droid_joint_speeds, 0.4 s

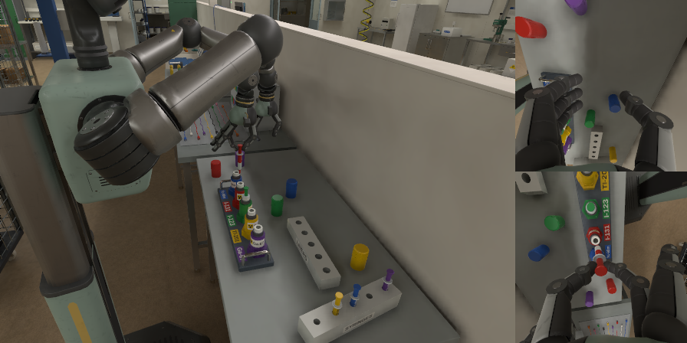R joints 118 -10 -108 85 -67 35 17, 441 134 266, -11 1 -99, -98 18 11, 6, tips 0 -14 145, 23 90 139, 0 10 146, -23 90 139. L joints 115 33 -129 80 -69 25 -54, 621 299 219, 1 0 -100, 99 -13 1, 56, tips 0 38 145, 23 -36 147, 0 -36 147, -23 -36 147. Torso joints 823. Base. Camera 85 -775 721, 37 79 -49, 91 -41 2

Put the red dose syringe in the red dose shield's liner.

[-0.09, -0.03, -0.04, -0.01, 0.05, -0.08, 0.00, 1.00, 0.000, 0.000, 0.000, 0.000, 0.000, 0.000, 0.000, 0.000, 0.000, 0.000, 0.000, 0.000, 0.00, 0.01, 0.00, 0.01, 0.00, 0.00, 0.00, 0.56, 0.000, 0.000, 0.000, 0.000, 0.000, 0.000, 0.000, 0.000, 0.000, 0.000, 0.000, 0.000, 0.000, 0.000, 0.000, 0.000]
